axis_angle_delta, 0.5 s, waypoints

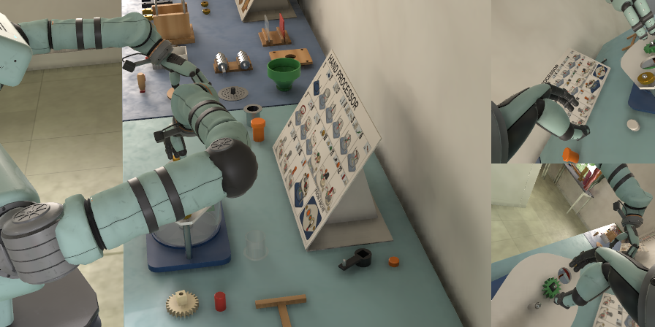R 457 72 189, -2 -2 -100, 15 99 -2, 53, tips 12 6 105, 20 72 105, 6 72 105. L 604 264 205, 15 -21 -97, -55 79 -26, 38, tips 13 -14 104, 20 -64 105, 5 -65 105. Base. Camera -145 -1189 1082, 43 72 -55, 84 -54 -4

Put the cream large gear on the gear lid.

right position: -4.0 -6.6 3.1; rotation: 0.12 0.42 -0.90 0.3; gripper: 3.8; thumb: 0.0 0.7 0.0; index: 0.0 -0.7 0.0; middle: 0.0 -0.7 0.0
left position: 0.0 0.0 0.0; gripper: 3.8; thumb: 0.1 0.0 0.0; index: 0.0 0.0 0.0
base: 0.0 0.0 0.0
